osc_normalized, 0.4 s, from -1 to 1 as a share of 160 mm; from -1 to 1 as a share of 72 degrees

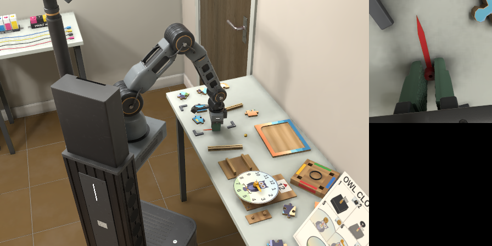R 360 -261 14, 0 0 -100, 86 50 0, 13. Base. Camera -1101 -865 1265, 70 37 -61, 44 -90 -3

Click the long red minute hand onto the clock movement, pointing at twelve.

[-0.012, -0.013, 0.212, -0.004, -0.003, -0.010, 0.99, 0.000, 0.000, 0.000]
